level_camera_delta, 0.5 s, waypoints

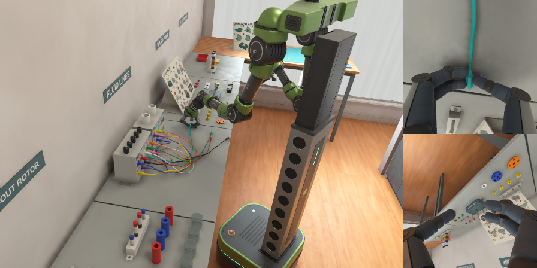R 424 808 1950, -40 88 26, -76 -16 -63, 47, tips 0 -33 130, 12 32 131, -12 31 130. L -1 1044 1746, -1 99 12, -100 -2 3, 6, tips 0 12 128, 12 -10 130, -12 -11 130. Base. Camera 1895, 4 53 85, 100 -7 0

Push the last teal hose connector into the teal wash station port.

R500500500500500500501t500499500i500500500m500500500 L488455480500484498494t500478484i500517488m500519488 B500500500
